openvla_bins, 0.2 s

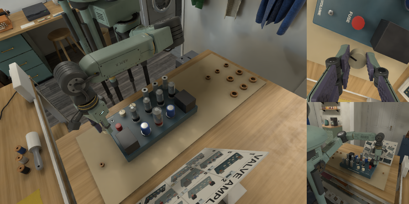R -177 95 595, 11 63 77, 86 33 -40, 26. Base. Camera 655, -12 -62 -77

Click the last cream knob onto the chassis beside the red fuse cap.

123 105 159 124 110 104 34 128 128 128
